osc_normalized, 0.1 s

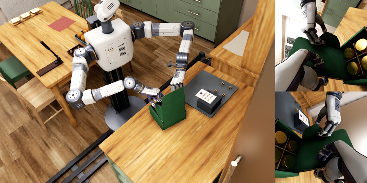R 614 -9 205, 56 0 -83, 39 88 26, 31, tips 14 22 125, 23 68 125, 6 68 125, -10 40 62, -21 39 57. L 628 133 204, 55 -9 -83, -23 94 -25, 27, tips 14 -23 125, 24 -65 125, 6 -66 125, -10 -40 62, -21 -39 56. Base. Camera 1327 -473 1288, -60 29 -74, 54 83 -12

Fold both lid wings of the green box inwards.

[0.000, 0.000, 0.000, 0.000, 0.000, 0.000, 0.40, 0.000, 0.000, 0.000, 0.000, 0.000, 0.000, 0.000, 0.000, 0.000, 0.000, 0.000, 0.000, 0.000, 0.000, 0.000, 0.000, 0.000, 0.000, 0.000, 0.000, 0.000, 0.40, 0.000, 0.000, 0.000, 0.000, 0.000, 0.000, 0.000, 0.000, 0.000, 0.000, 0.000, 0.000, 0.000, 0.000, 0.000, 0.000, 0.000, 0.000]
